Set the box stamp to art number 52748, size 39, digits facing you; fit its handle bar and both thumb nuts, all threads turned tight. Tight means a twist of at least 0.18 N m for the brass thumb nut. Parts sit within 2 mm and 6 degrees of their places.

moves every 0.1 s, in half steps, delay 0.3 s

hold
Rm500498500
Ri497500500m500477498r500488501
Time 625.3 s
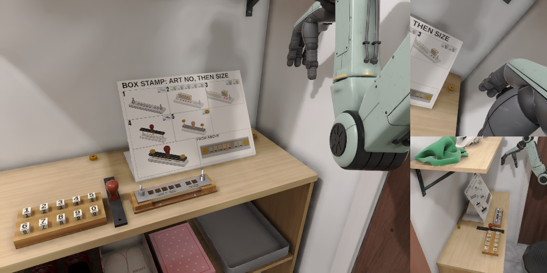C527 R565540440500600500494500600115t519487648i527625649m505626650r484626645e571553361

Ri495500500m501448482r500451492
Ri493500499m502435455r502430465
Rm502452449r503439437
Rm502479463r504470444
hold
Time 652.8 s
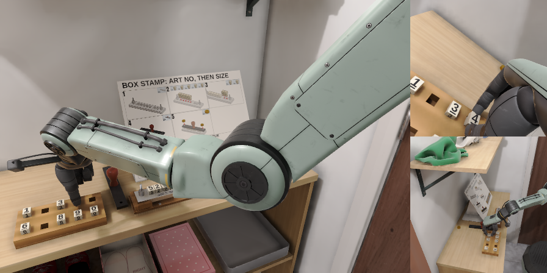C527 R424610396499600502460498592007t520536648i521572650m508553584r487548575e519549334

R594456529
R615464535m500500496r500501497
R624474538
R629486539m500500497r500501497
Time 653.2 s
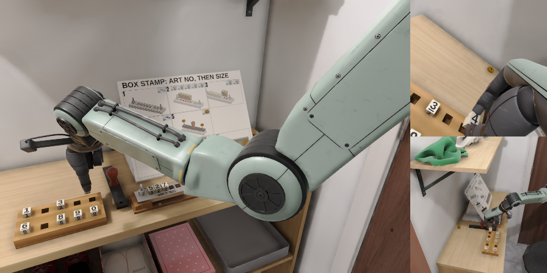C527 R440600401499600502460498592007t520536648i521572650m508553580r487549571e529555333

R629500539m500501498
R623514537
R602536532r500502499
R577552524
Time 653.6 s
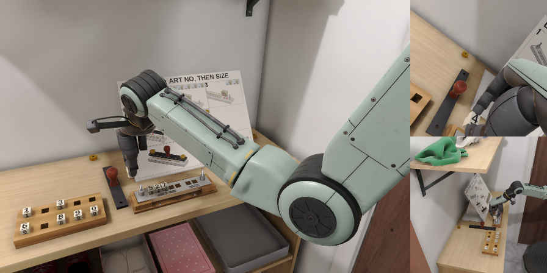C527 R467598409498600502460498592008t519536648i521572650m508554576r487550568e547561330

R543548514
R516534505
R503518502
hold
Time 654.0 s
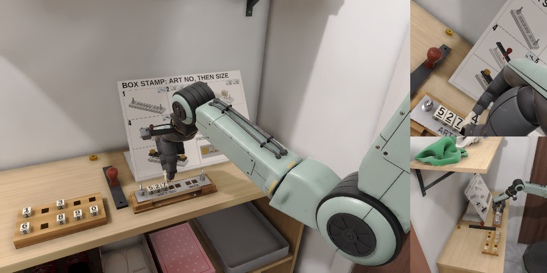C527 R481608414499600501460498592008t519536648i521572650m508554576r487552567e557564326

R500500500
hold
hold
R500502500
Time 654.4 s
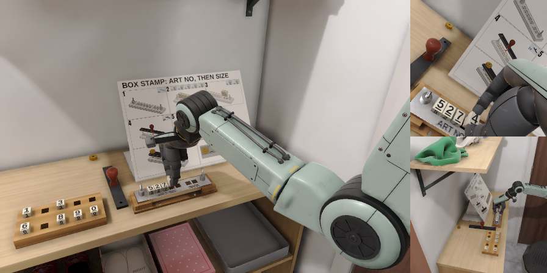C527 R481609414499600502460498592008t519536648i521572650m508554576r487552567e557564325

R499506502
R499508502
R500510500
R501510498
R500510500
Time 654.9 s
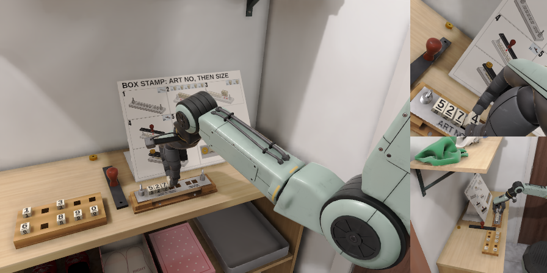C527 R481610414499600502460498592008t519536648i521572650m508554576r487552567e557564325

R500506500
hold
hold
R500506500t501506498i501494498
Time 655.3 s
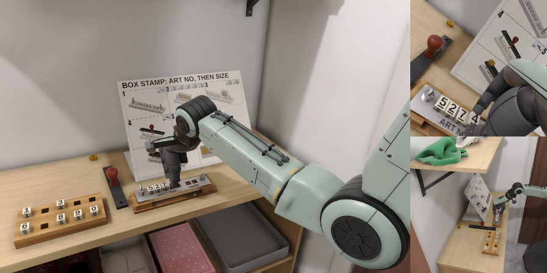C527 R481612414499600502460498592008t519536648i521572650m508554576r487552567e557564325

R500512500t500501500i500499500
R500512500t500499500i500501500
R500506500
R500502500t500499500i500501500
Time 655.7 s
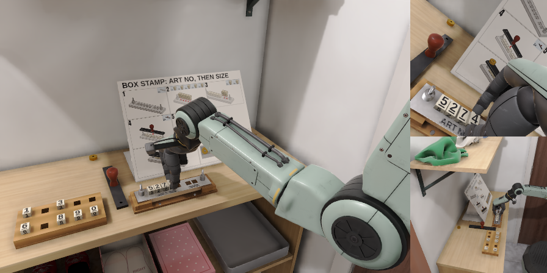C527 R481614414499600502460498592009t519535648i521572650m508554576r487552567e557564325

Rt500499500i500501500
R502498501t500495500i499505500m500500501r500500501
R502494501t500492500i498510499m500501504r500498505
R500482500i499508500m500498508r500499506
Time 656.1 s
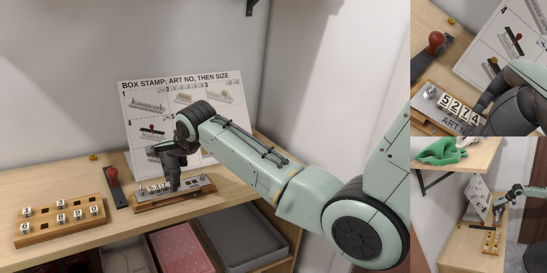C527 R481614414499600502460498592011t519534648i521574650m508554576r487552567e557564325

R495472497t500498500m500499505r500499506
R468468480t500502500m500499507r500499506
R436466463m500500507r500498505
R406474447r500498505
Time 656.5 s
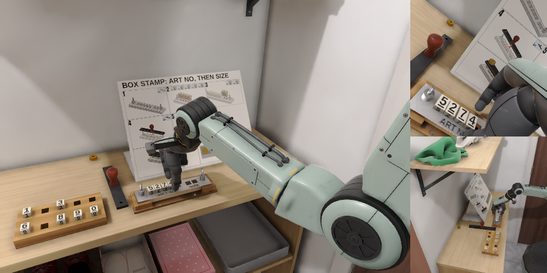C527 R480610413499600502460498592022t519527649i520583650m508553583r487551574e557564325

R389484437m500500503
R382492433
R382498433
R382504433
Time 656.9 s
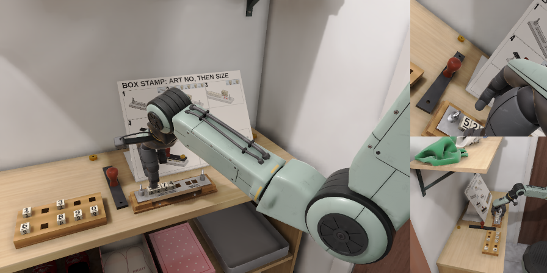C527 R459605401499600502460498592019t519529649i520583650m508552589r487548579e548562327

R383506434
R395512438
R412518449
R443520467
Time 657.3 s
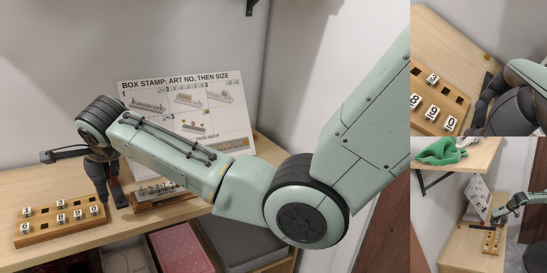C527 R433606386500600502460498592019t519529649i520583650m508552589r487548580e531557328

R469518481
R490512494
R500504500
hold
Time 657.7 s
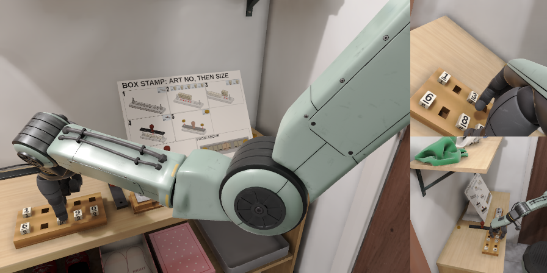C527 R422610380500600502460498592019t519529649i520583650m508552589r487548580e521552327

hold
R502514501t500503500i500496500
R502524501t500504500i500494500
R502520501t500504500i500494500
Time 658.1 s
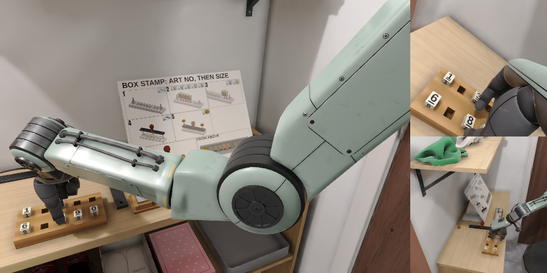C527 R422611380499600502460498592019t519529649i520583650m508552589r487548580e521552327

R499510502t500504500i501494500
Rt500504500i501494500
Rt500504500i501494500
Rt500504500i501494500
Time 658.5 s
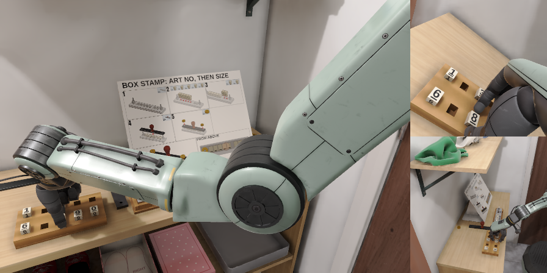C527 R422615380499600502460498592011t519534649i521576650m508552589r487548580e520551327

Rt500503499i500496498
R501502498t501507498i501492497m500500497r500500497
Rt501512496i502488495m500500496r500500496
R500500500i502488496
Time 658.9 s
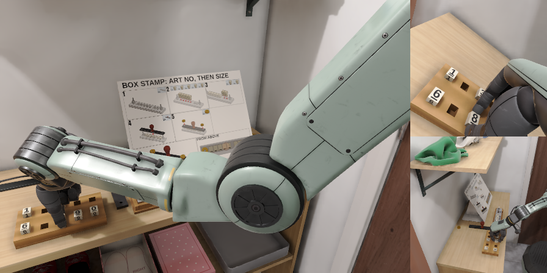C527 R422615380499600502460498592008t519536649i521573651m508552589r487548580e520551327

R500498500t501513497i502487497m500500496r500500497
R500492500t501512497m500500496r500500497
R500482500m500500496r500500497
R500472500i502487496m500500496r500500497
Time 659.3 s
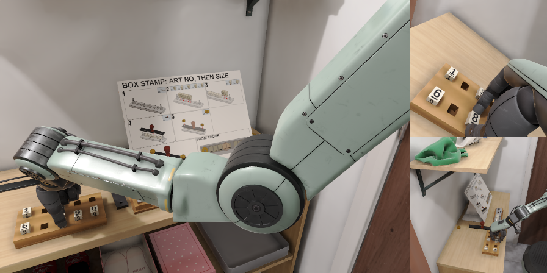C527 R422615380499600502460498592007t519537648i521572650m508553585r487548575e520551327

R506466501m500500496r500501497
R530458516
R557454533m500500497r500501497
R583458548
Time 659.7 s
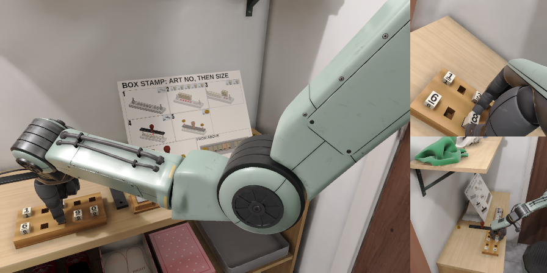C527 R422609380499600502460498592007t519537648i521572651m508553580r487549572e521552327

R603466558m500501498r500501498
R611476563
R613482564r500502499
R613490564
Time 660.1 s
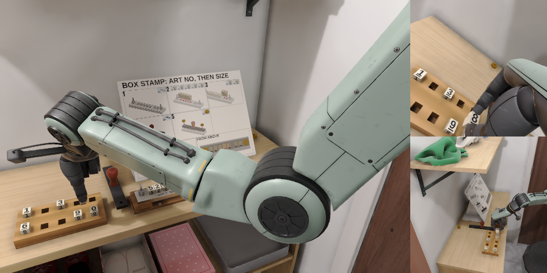C527 R442599391499600502460498592007t519537648i521572651m509553576r487550568e534558328

R613496564
R613506564
R608520561
R589536550
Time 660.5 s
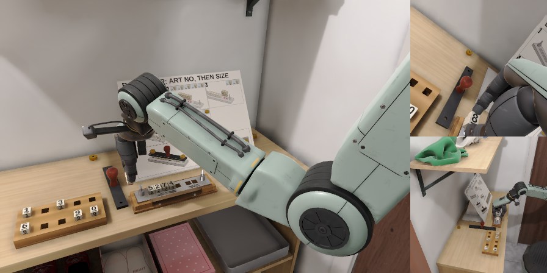C527 R464597404499600501460498592007t519537648i521572651m509554576r487552568e548562328

R566546538
R537546520
R515534507
R503518502
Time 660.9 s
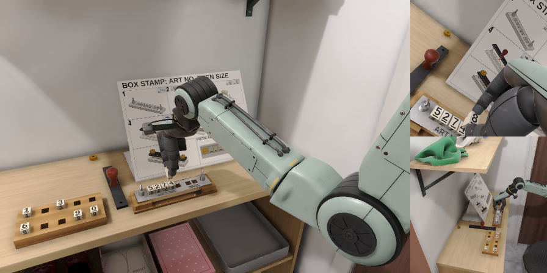C527 R484605415499600501460499592007t519537648i521572651m509554576r487552568e557564326

R500504500
hold
hold
R500502500500502500500
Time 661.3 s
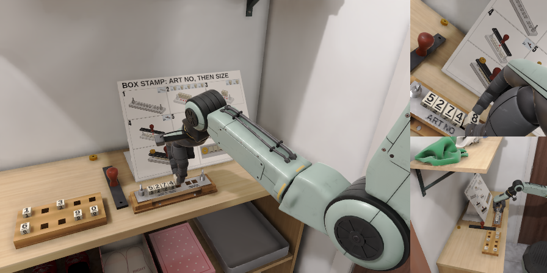C527 R486609416499600501460498592007t519537648i521572651m509554576r487552568e559564325

R499506502500504500500
R499508502
R500510500500502500500
R500510500
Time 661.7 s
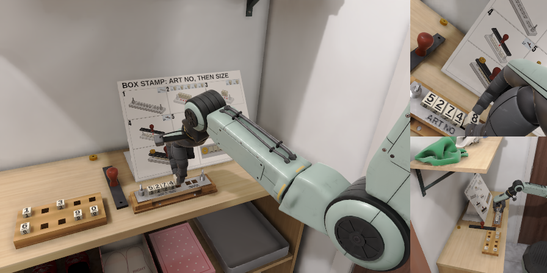C527 R486610416499600502462498592007t519537648i521572651m509554576r487552568e558564325

R500510500
R500506500
hold
hold
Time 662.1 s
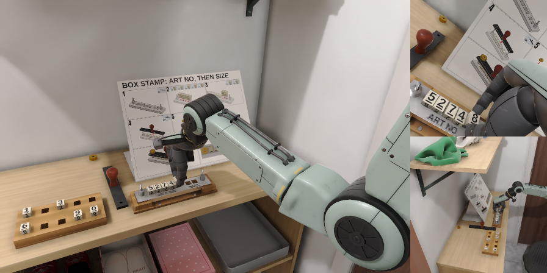C527 R486612416499600501462498593007t519537648i521572651m509554576r487552568e558564325

R500506500t501509498i501491497
R500512500t500503499i500497499
R500512500t500499500i500501500
R500506500
Rt500499500i500501500
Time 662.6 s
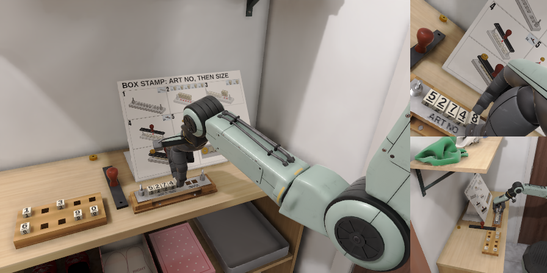C527 R486613416499600501462498593008t519536648i521572650m509554576r487552568e559564325

Ri500501500
R500498500t500497500i499503500
R500494500t500493500i499508499m500499503r500499503
R500482500t501492500i499508499m500497505r500499506
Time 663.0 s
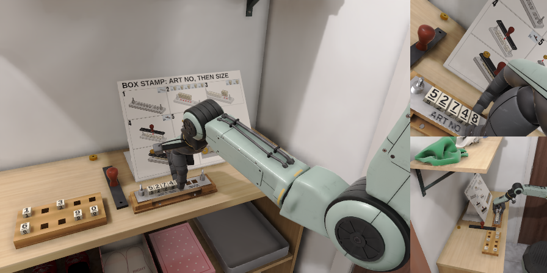C527 R486614416499600502462498593011t519534648i521574651m509554576r487552568e559564325

R497472498t500496500m500499509r500499506
R473462491t501500500m500500505r500499507
R445460483t500502500m500500503r500499505
R413466473m499500503r500498505
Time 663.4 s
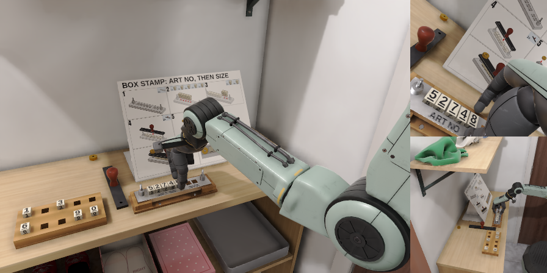C527 R486612416499600502462498593020t519528648i520582650m509552580r487551572e558564325

R391478464
R382486459500498500500
R380492459m500500503
R381498460500498500500
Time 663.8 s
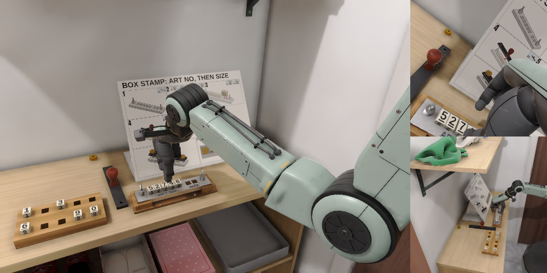C527 R468604410499600502462498593019t520529648i520583650m508552586r487549579e549562329

R381502460
R382508459499498502500m500501502
R384514460m500501501
R400520467
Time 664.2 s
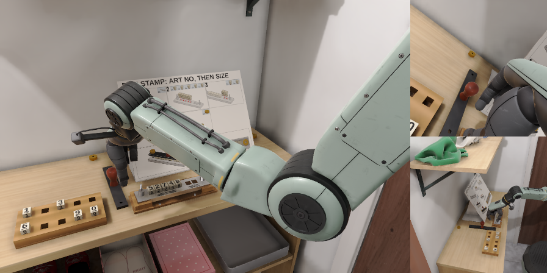C527 R445603402500600502461498592019t520529648i520583650m508551588r487548579e532556333

R421524473
R450526481
R476522493
R494512499
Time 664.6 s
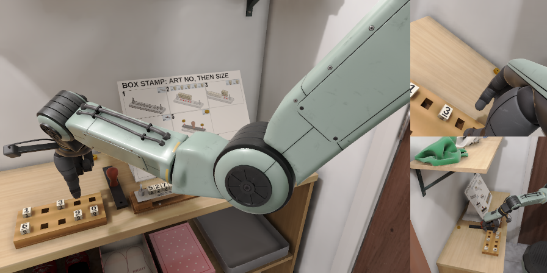C527 R421607394500600502461499592020t520529648i520583650m508552589r487548579e515546334

R502504501
hold
hold
R502514501t500501500
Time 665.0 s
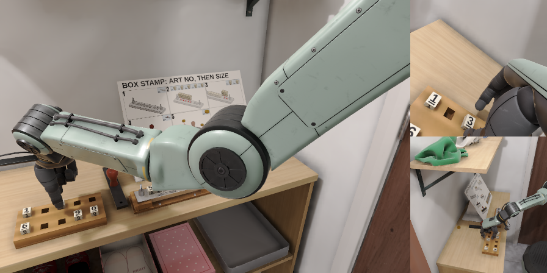C527 R416610392500600502460498592020t520529648i520583650m508552589r487548579e512544334

R502526501t500504500i500496500
R502522501
R499510502t500504500i500496500
R500504500t500504500i501496500
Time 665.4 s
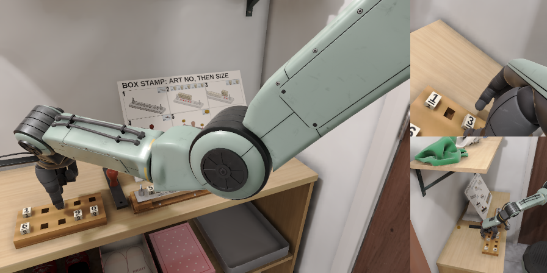C527 R416613392499600501460498592018t520530648i520583650m508552589r487548579e512544334

Ri501496500
Rt500504500i501496500
Rt500504500i500496500
Rt500504500i500496500
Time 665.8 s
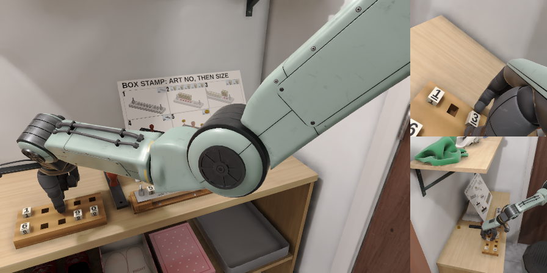C527 R416615392499600501460498592011t520535649i521578650m508552589r487548579e512544334

Rt500499500i500498500
Rt500504499i500496499m500500499
R500500500t500509497i501492497m500500496r500500497
R500492500t501513496i502489496r500500496
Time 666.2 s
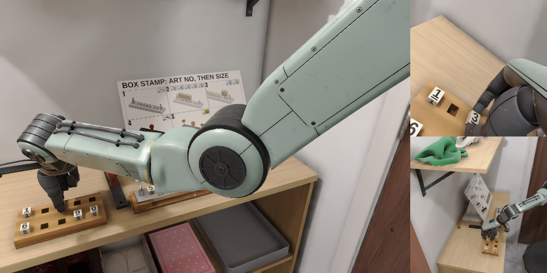C527 R416615392499600501460498592008t520536649i521575650m508552589r487548579e512544334

R500482500m500500496
R500472500t501512497i501489497m500500496r500500497
R506466501i501489497m500500496r500500497
R530464509m500500496r500500497
R557466521m500500496r500501497
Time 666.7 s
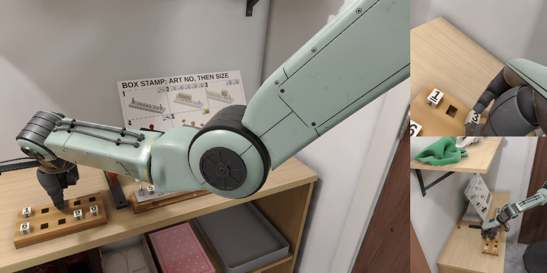C527 R416611392499600502460498592006t520538648i521574649m508553584r487548575e512545334

R586470531m500500496r500501497
R605474538
R613480538m500501497r500501497
R613484538
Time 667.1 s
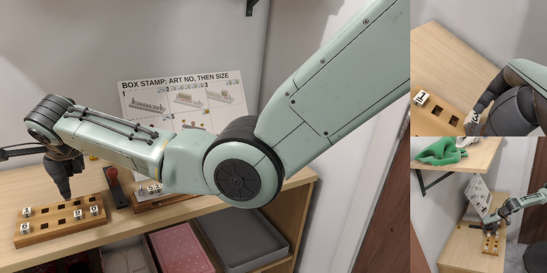C527 R424604395499600502460498592006t519538648i521574650m508553580r487549572e523551333

R614490539
R613494541m500501499r499502499
R613498541
R614502539
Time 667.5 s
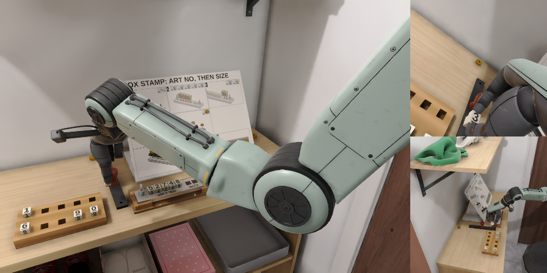C527 R452600405498600502460498592007t519538648i521574650m508554576r487550568e540559332

R613510538
R608518538
R590528534
R565536523501500498500
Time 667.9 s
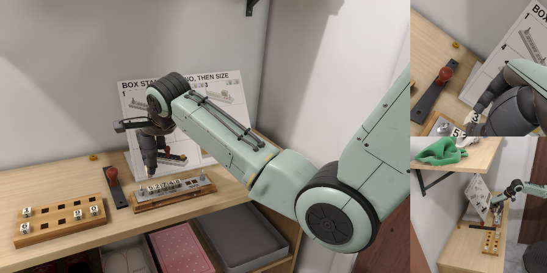C527 R477600414498600501460498592007t519538648i521574650m508555576r486552568e554563328

R537534513
R516528505
R504514500
hold
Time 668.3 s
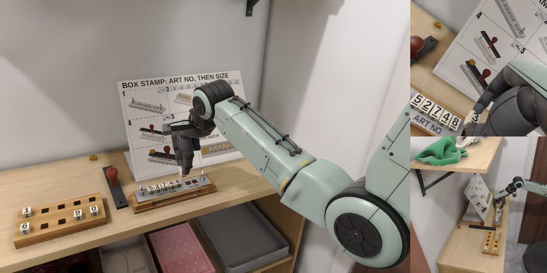C527 R492606419499600501460498592007t519538648i521574650m508555576r486552568e560565325

R500500500
hold
hold
R501502498
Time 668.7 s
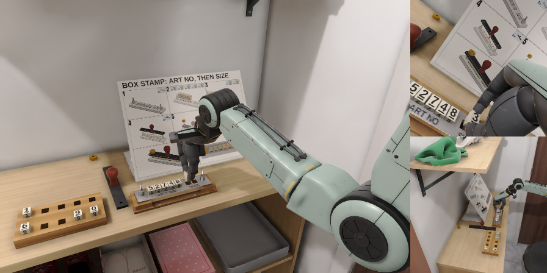C527 R493609419499600502460498592007t519538648i521574650m508555576r486552568e561565324

R501504498
R501508498
R501510498
R500512500
R500510500
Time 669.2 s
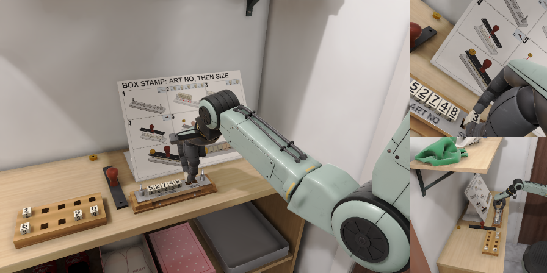C527 R493610419499600502460498592007t519538648i521574650m508555576r486552568e561565324

R500506500
hold
hold
hold
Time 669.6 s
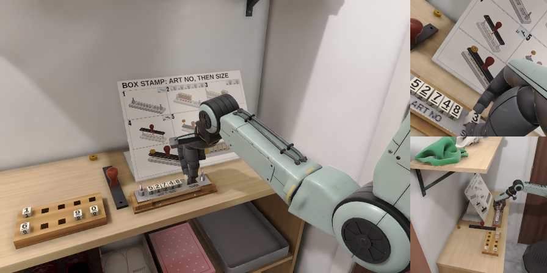C527 R493612419499600502460498592007t519538648i521574650m508555576r486552568e561565324

R500506500t501506499i501494499
R500512500t500501500i500499500
R500512500t500499500i500501500
R500506500
Rt500499500i500501500
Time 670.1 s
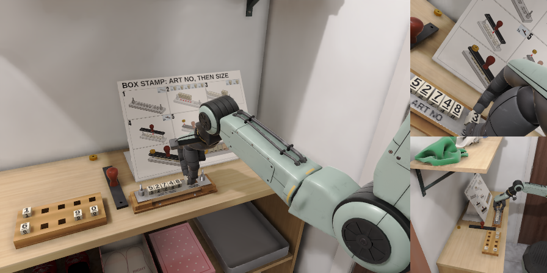C527 R493614419499600502460498592008t519538648i521575650m508554576r486552568e561565324

Rt500499500i500501500
R500498500t500495500i499505500m500500501r500500501
R500494500t500492500i499506500m500501504r500498505
R500484500t500494500m500498508r500499506
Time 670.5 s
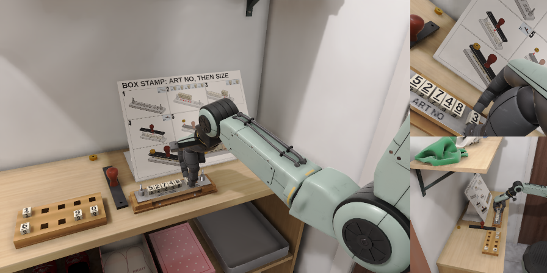C527 R493614419499600502460498592011t519536648i521577650m508554576r486552568e561565324

R495472497m500498510r500499506
R473466486m500499505r501499506
R448470470m499501504r501498505
R421476457m500500503r501498504
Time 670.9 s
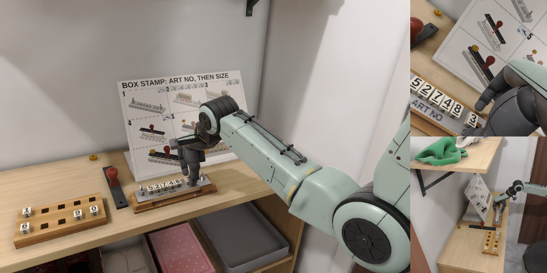C527 R492611419499600502460498592019t519529648i520583650m508553583r486551574e561565324

R401484447m500500503
R394490440m500500502
R394496440m500500502
R394498440
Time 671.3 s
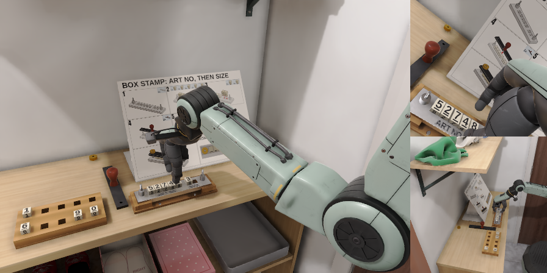C527 R476605410499600502460498592020t519529648i520583650m508553588r487548579e555564325

R395502441
R394506443
R398510445
R411512450
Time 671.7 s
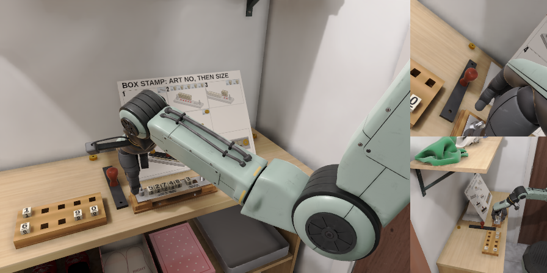C527 R453605396500600502460498592019t519529648i520583650m508553589r487548579e543561327

R429516459
R456518473
R478518486
R491510495
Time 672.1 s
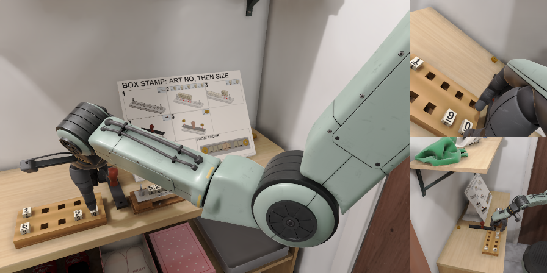C527 R432609384500600502460498592019t519529648i520583650m508553589r487548579e530556327

hold
hold
R502514501t500501500i500498500
R502524501t500505500i500495500
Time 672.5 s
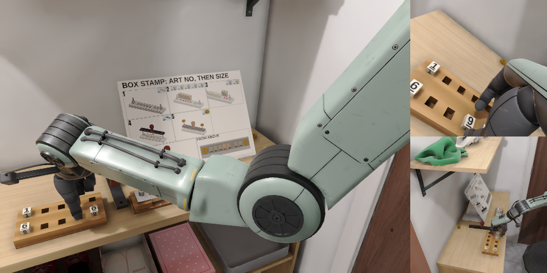C527 R430611383499600502460498592019t519529648i520583650m508553589r487548579e527555327

R502520501i500495500
R502512501i501494500
Rt501504500i501494500
Ri501494500
